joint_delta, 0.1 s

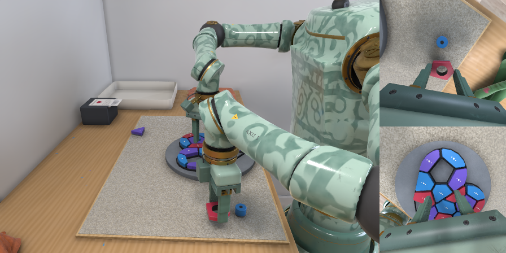R joints 103 9 -101 102 -119 94 -1, 419 19 73, 0 0 -100, 91 -41 0, 53. L joints 67 66 -66 128 112 -112 -70, 393 285 54, 0 0 -100, -25 97 0, 51. Torso joints 256. Base. Camera 427 756 454, 5 -91 -41, -100 -5 -1

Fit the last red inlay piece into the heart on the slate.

R522524510484522514475500 L574469482506577445638490
